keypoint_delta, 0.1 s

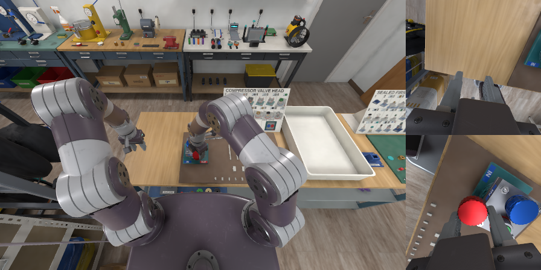R -24 709 374, 0 100 -1, -64 0 77, 49. L -317 646 374, 0 100 2, 100 0 4, 37. Base. Head 0 55. Camera 861, 0 82 57, 100 0 0

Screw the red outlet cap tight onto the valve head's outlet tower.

R506482534503501516497501484 L500500500500500500500500500 B500500500 E500500
